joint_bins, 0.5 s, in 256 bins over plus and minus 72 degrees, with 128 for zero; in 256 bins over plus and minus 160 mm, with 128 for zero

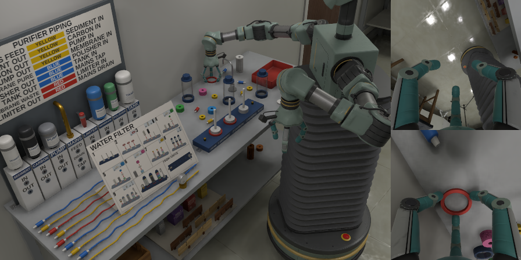R joints 63 56 -69 52 -129 95 58, 522 -558 815, 0 0 -100, 5 100 0, 60, tips 0 -37 147, 33 19 147, -33 19 147. L joints 132 79 -106 115 -126 140 -66, 345 433 1122, 1 0 -100, 64 -77 1, 69, tips 0 43 147, 37 -21 147, -37 -21 147. Torso joints 377. Base. Camera 662 1505 2017, -1 -80 -60, -100 6 -6

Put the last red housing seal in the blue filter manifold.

134 132 126 135 126 135 128 79 128 129 127 124 126 126 131 126 127 128 128 128 128 128 128 128 125 128 128 128 128 128 128 128 128 128 128 128 128 128
